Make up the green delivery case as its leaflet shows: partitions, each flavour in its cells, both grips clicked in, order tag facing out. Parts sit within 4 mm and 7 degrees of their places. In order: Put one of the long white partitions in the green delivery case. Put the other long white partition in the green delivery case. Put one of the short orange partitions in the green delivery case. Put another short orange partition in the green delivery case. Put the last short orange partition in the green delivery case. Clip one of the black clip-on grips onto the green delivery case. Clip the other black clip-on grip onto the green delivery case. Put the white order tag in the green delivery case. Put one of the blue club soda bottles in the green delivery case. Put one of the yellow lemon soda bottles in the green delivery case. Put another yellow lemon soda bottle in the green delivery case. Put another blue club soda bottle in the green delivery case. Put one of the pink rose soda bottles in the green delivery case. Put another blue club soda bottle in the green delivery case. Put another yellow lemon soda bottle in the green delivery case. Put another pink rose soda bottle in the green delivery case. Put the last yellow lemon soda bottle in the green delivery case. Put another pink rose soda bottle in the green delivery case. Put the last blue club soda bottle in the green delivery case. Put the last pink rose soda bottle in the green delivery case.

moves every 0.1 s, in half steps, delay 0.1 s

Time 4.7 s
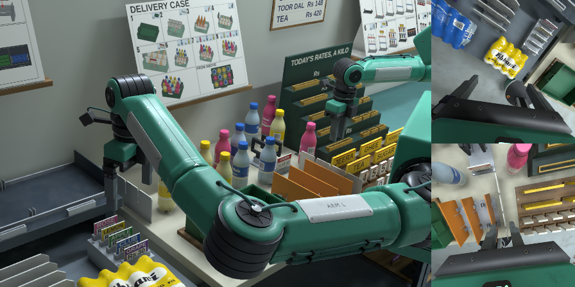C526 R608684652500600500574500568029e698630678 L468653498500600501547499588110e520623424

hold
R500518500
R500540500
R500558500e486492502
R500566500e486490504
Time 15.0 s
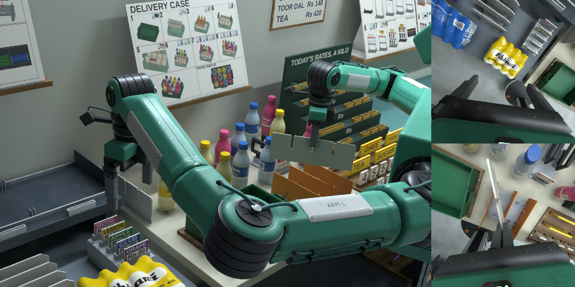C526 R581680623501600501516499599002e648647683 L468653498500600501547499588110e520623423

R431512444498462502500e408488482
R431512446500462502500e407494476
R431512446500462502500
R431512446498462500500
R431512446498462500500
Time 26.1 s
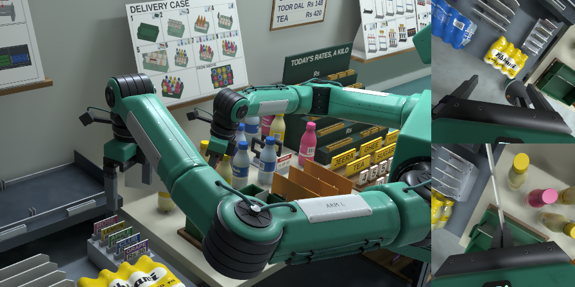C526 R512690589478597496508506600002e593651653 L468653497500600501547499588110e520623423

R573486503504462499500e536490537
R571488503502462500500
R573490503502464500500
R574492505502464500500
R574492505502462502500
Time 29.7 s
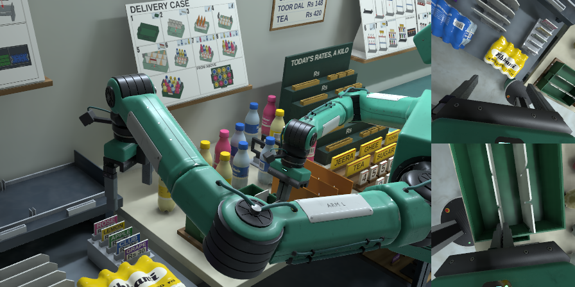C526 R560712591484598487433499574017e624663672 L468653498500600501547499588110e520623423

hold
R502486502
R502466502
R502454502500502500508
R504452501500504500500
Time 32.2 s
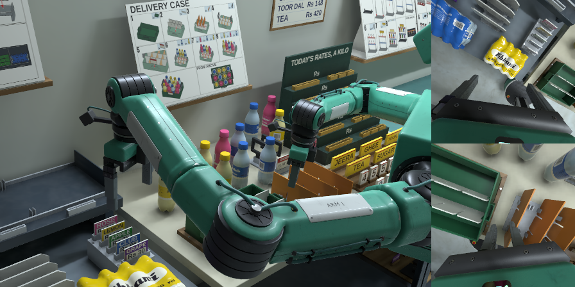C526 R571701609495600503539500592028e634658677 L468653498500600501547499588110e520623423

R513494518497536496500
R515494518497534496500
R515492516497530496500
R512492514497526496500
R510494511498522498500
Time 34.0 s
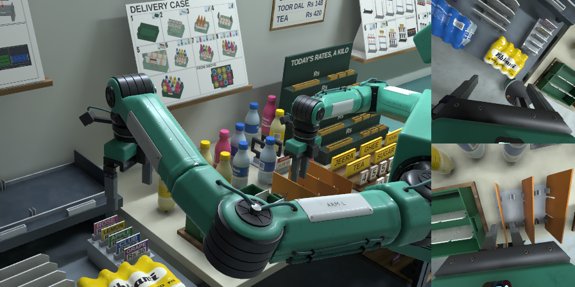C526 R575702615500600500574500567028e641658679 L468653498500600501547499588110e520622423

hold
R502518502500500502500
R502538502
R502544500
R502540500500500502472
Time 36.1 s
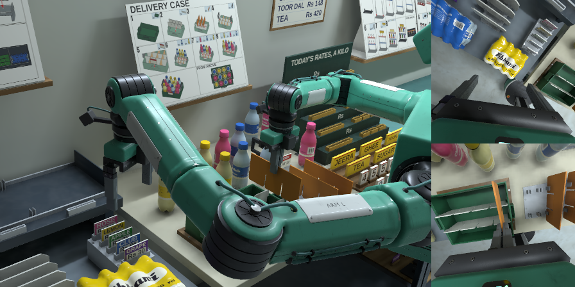C526 R548686590500600500574500567002e603648663 L468653498500600501547499588110e520622423

R420496425e416496424
R422496427e423494423
R429496434e434492427
R439496443
R458506462
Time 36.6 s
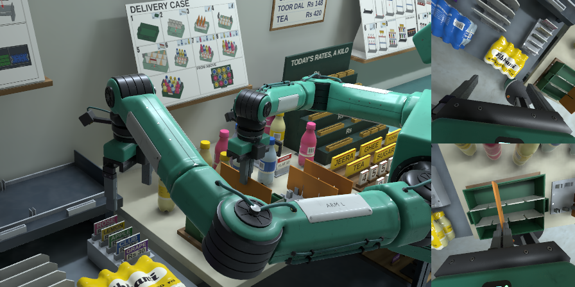C526 R529685573500600500574500567002e584646644 L468653497500600501547499588110e520623423

R477514479
R493514493
R500504500
hold
hold
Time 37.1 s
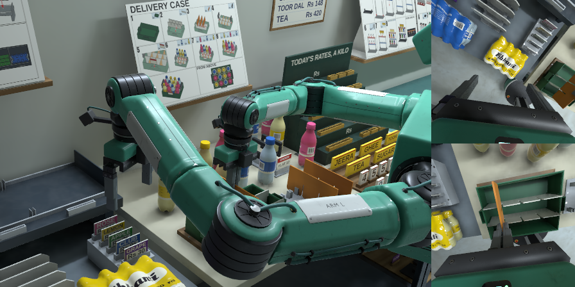C526 R524688569499600500574501567002e581647641 L468653497500600501547499588110e520623423

hold
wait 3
R504508501
R506516501
R504518501500500498500
R502518502
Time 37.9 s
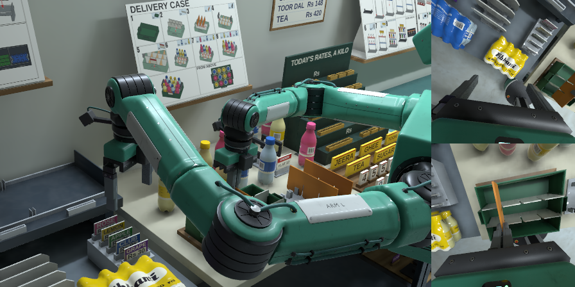C526 R524691569500600500574500567002e582649641 L468653498500600501547499588110e520623423

R502522500
R504528499
R504534501
R502540502
R502542502
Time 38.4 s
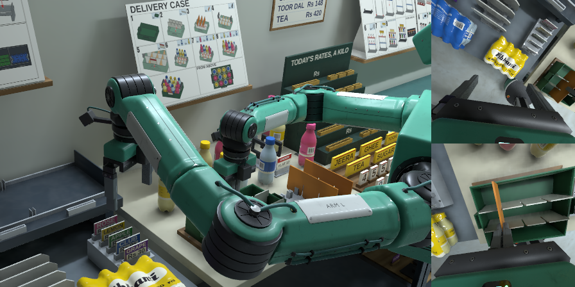C526 R524699569500600500574500567002e583654641 L468653497500600501547499588110e520623423

R502542500
R502540500e501516496
R504538499
R504530501
R502522502
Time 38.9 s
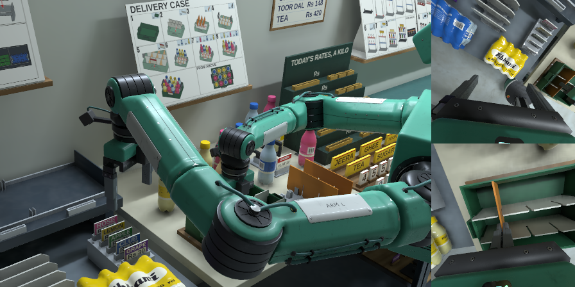C526 R525710569500600500574500567002e584659640 L468653497500600501547499588110e520623423

hold
R502502502
hold
hold
R502500502500502500518
hold
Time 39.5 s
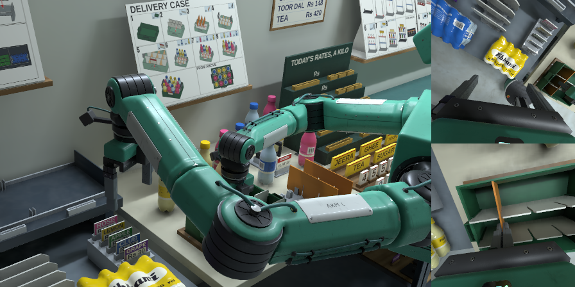C526 R524711569500600500574500567008e584660640 L468653497500600501547499588110e520623423

R502500500500500500500
R504498499
R504486501
R502468502
R505454503500500500508
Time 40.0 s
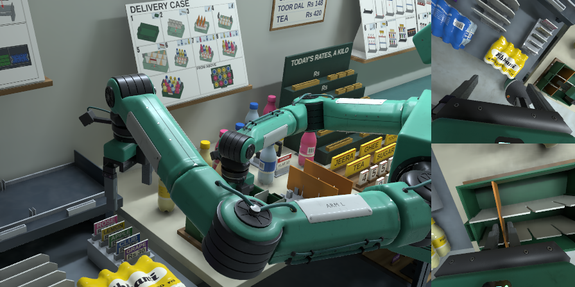C526 R525708569500600500574500567020e584658640 L468653498500600501547499588110e520623423

R509452507
R523464519
R540480536
R559490554e543496554
R571494564e557496566
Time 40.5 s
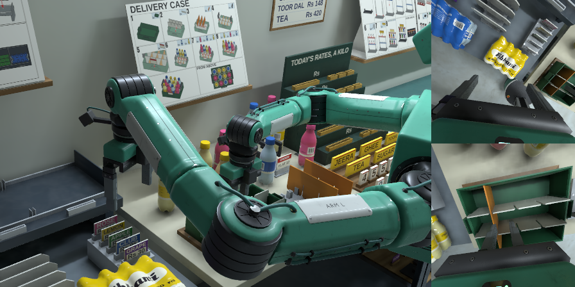C526 R534701578500600500574500567028e589655649 L468653498500600501547499588110e520623423

R578496571e567500569
R580496571e575500569
R580494573
R580496573
R580496573
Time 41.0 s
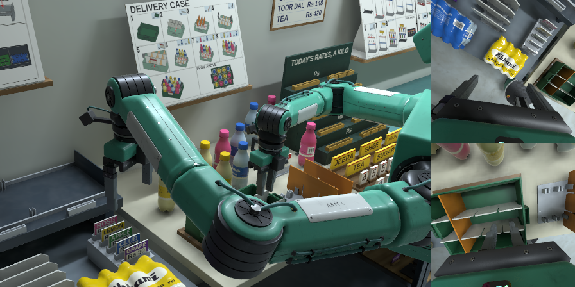C526 R553700595499600500574500567028e610655667 L468653497500600501547499588110e520622423

R580496571
R580496571500498498500
R580498571
R580498573e611484540
R580496573e614478533
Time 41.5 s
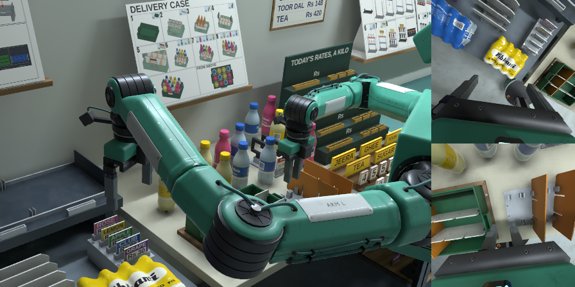C526 R574700614500600500574500568028e638652680 L468653498500600501547499588110e520622423

R575496567e611476525
R568496558
R551502543
R533514527
R516516514
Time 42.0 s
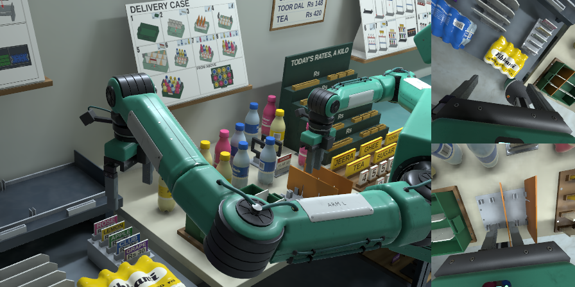C526 R589701628500600500574500568028e662648684 L468653498500600501547499588110e520623423

hold
hold
hold
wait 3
R500500498
hold
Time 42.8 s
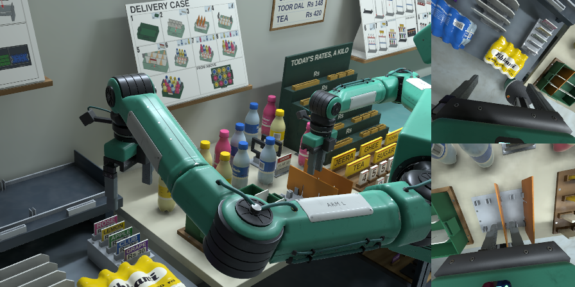C526 R589702628500600500574500568028e663648684 L468653498500600501547499588110e520623423

hold
hold
R504518499
R502536500500502502500
R502542500
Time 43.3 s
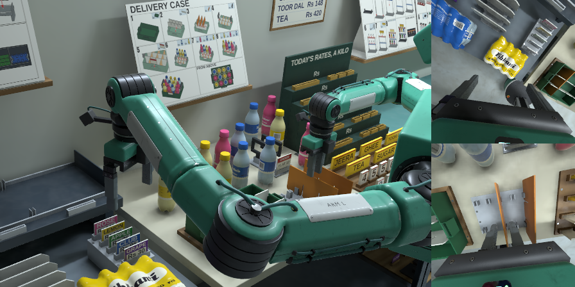C526 R589707628500600500574500567028e664650684 L468653498500600501547499588110e520623423

R502538500500500502472
R502524500500500500500
hold
L502498500
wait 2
R502484500
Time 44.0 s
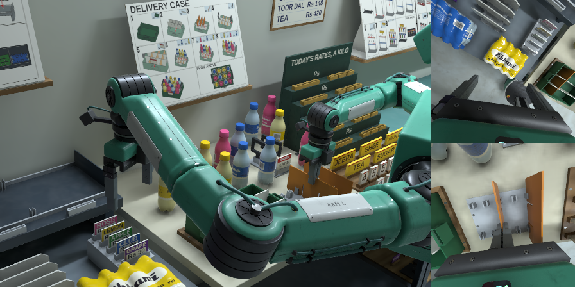C526 R590711628500600500574500567002e664652683 L468653498500600501547499588110e520623423

R502464500
R500450498
R495448491
R476454475
R457464458
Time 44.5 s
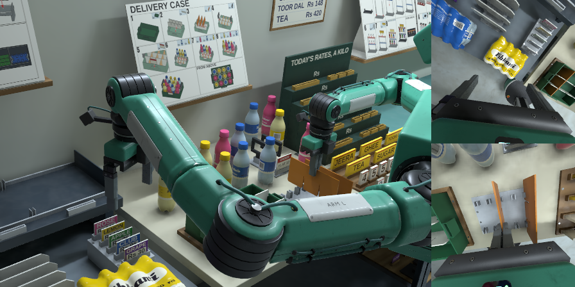C526 R588701626500600500574500567002e659649684 L468653498500600501547499588110e520623423

R441466444e395500488
R434464437e386494481
R431464434
R431466432
R431468430
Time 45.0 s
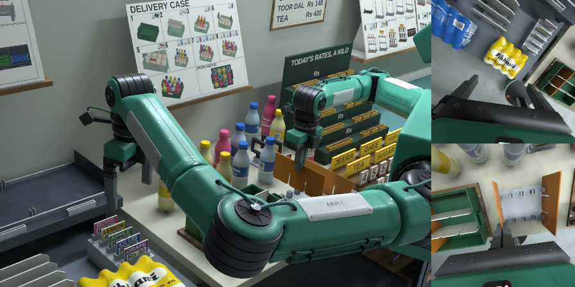C526 R571692611500600500574500567002e630649678 L468653498500600501547499588110e520622423

R431472432
R429480432
R427484430
R427490432e412490441
R427492434e420488439
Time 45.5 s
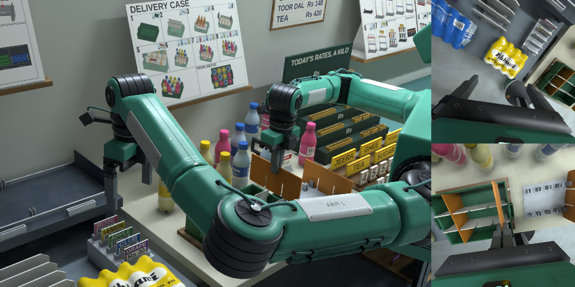C526 R551686592500600500574500567002e603647664 L468653498500600501547499588110e520623423

R434492439
R448494449
R467504467
R481512483
R493512495
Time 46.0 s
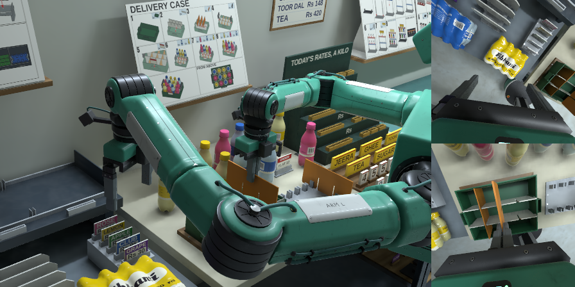C526 R536686579500600500574500567002e591646652 L468653497500600501547499588110e520622423

hold
hold
hold
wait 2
R504498501
hold
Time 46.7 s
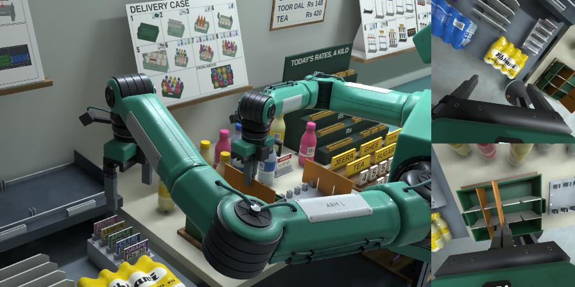C526 R536688579500600500574500567002e591647652 L468653498500600501547499588110e520622423

hold
hold
R502506502
R502514502
R504518501
R504518499
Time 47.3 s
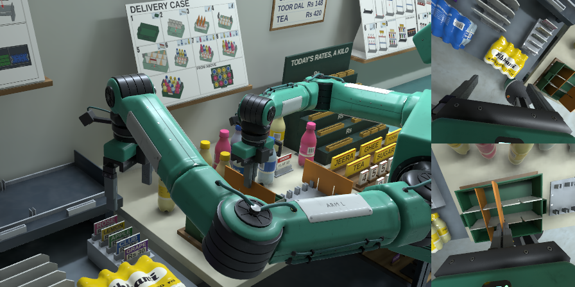C526 R536690579500600500574500567002e591648652 L468653498500600501547499588110e520622423

R502524500
R502530502
R502536502
R502538502
R502540502
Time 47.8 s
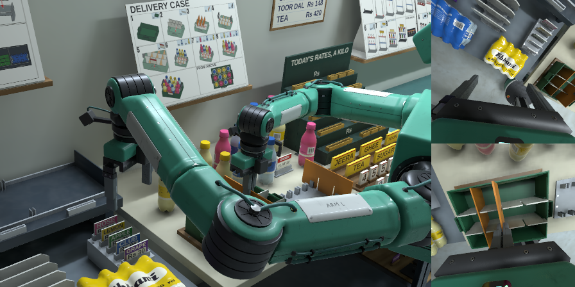C526 R536699579500600500574500567002e592653652 L468653498500600501547499588110e520622423

R504542499
R502542500
R502538502e504516499
R502530502e502510500
R502520502
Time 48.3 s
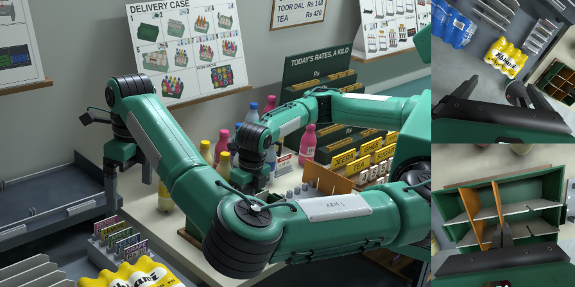C526 R536711579500600500574500567002e593658652 L468653498500600501547499588110e520623423

R502510500
hold
hold
hold
R504500501500500500518
hold
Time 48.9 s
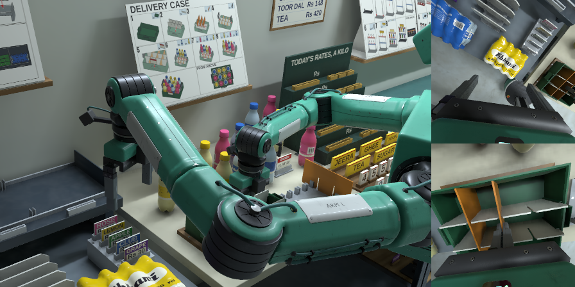C526 R536712579500600500574500567012e593659652 L468653498500600501547499588110e520623423

hold
R502498500
R502486500
R502466502
R505454505500500500508
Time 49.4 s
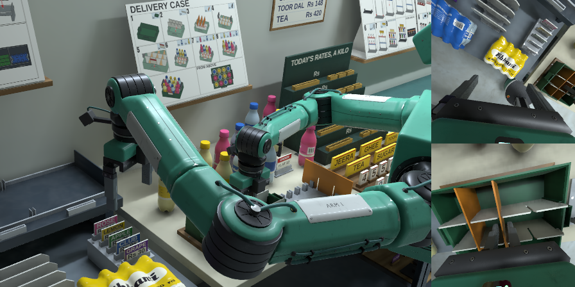C526 R536709579500600500574500567020e593657652 L468653498500600501547499588110e520623423

R509454509
R523466521
R545480540
R563490557
R575496567e574494561
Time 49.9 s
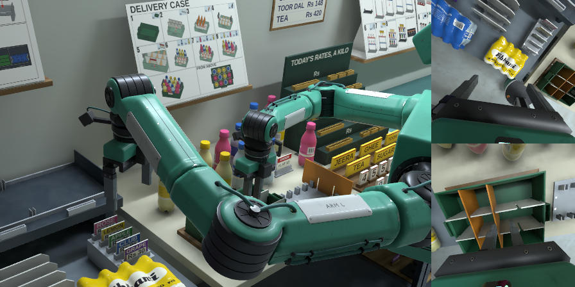C526 R542701585500600500574500567028e601654660 L468653497500600501547499588110e520623423

R580496573e585492564
R582496572e593490563
R582496572
R580494575
R580496575
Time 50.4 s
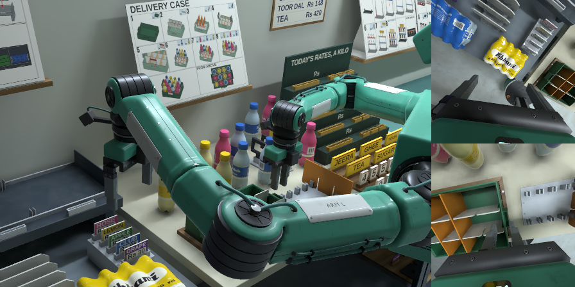C526 R563700604499600500574500567028e626652676 L468653498500600501547499588110e520623423

R582496574
R582498574
R580498573
R580498573500498500500
R582496572
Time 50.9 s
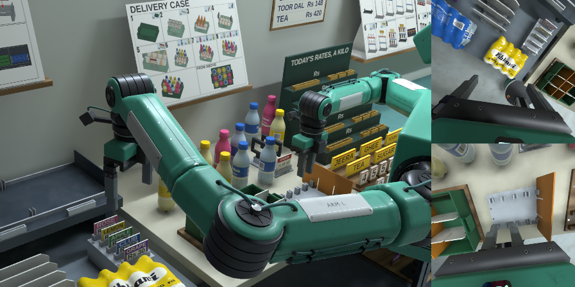C526 R585700624499600500574500567028e660648684 L468653498500600501547499588110e520623423

R577496569
R568496562
R554502546
R535512529
R517516516
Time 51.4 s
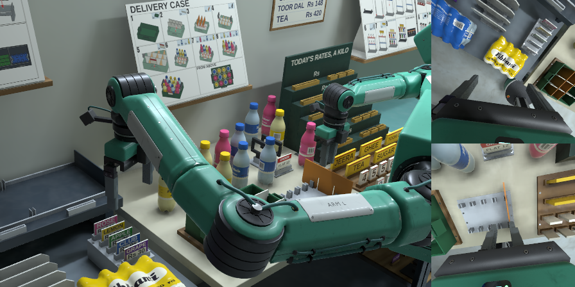C526 R603701640499600500574500568028e686643682 L468653498500600501547499588110e520623423

hold
hold
hold
hold
hold
hold
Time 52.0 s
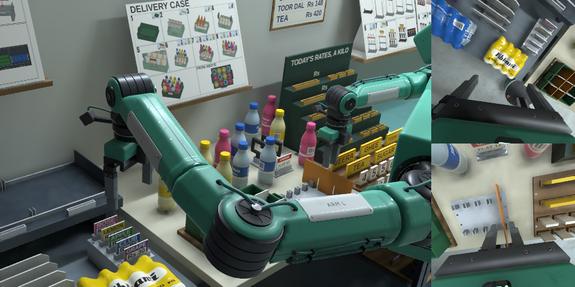C526 R604702641500600500574500568028e687643681 L468653498500600501547499588110e520623424

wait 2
R502518498
R501536496500502500500
R502544498
R502538498500500500472e490502502
R502522500e494500501
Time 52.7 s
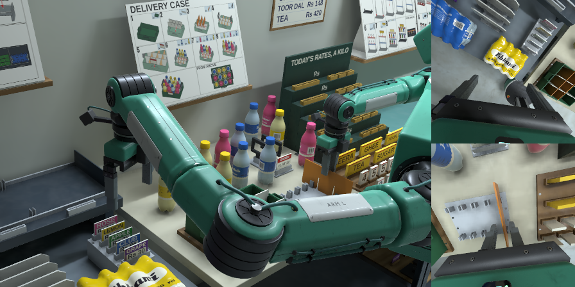C526 R604711641500600500574500567005e686645682 L468653498500600501547499588110e520623424

R500508500
hold
hold
hold
R502484498
R500464498
